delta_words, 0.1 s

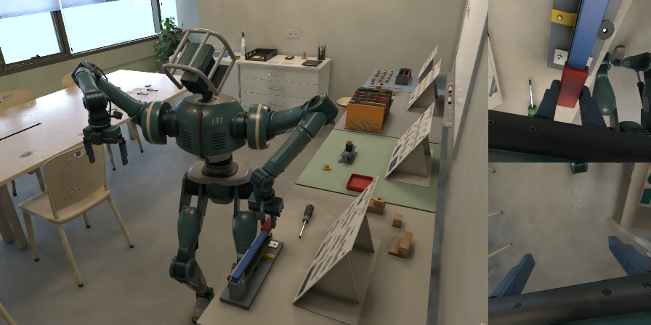R -479 580 1161, 0 100 0, 98 0 -19, 110. L 57 815 1100, 10 97 21, -91 0 42, 29. Base. Camera 925, -2 46 89, 100 3 0

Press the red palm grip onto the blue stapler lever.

R near 1 L down 1 near 1 tipaway 0 close 8 B500500500
